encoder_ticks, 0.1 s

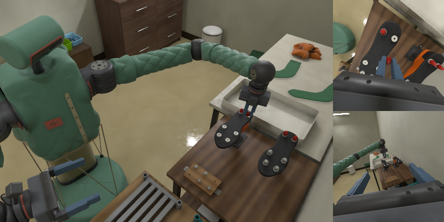R joints 52 35 -17 127 -80 60 -11, 621 -82 406, 17 98 -7, 98 -17 9, 110. L joints 90 79 -71 102 -86 108 138, 665 613 219, 0 0 -100, 91 42 0, 15. Torso joints 493. Camera 969 -133 928, -54 48 -70, 66 75 1
2639,2445,1857,3492,1133,2731,1917,110,3071,2948,1239,3209,1068,3273,3620,15,493

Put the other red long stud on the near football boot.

2640,2445,1857,3491,1134,2731,1918,110,3078,2973,1221,3189,1060,3270,3750,6,493
